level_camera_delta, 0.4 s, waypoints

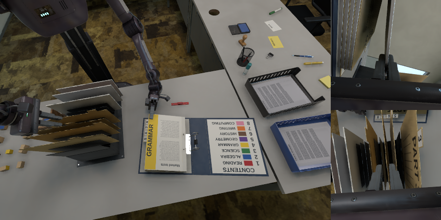R -414 498 220, 31 93 21, 15 17 -97, 13. L -122 797 362, -7 -1 -100, 22 -98 -1, 4. Base. Camera 1616, -5 89 46, 100 5 0

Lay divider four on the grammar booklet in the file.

R486525499498497503500 L500499500499500500496 B500501500
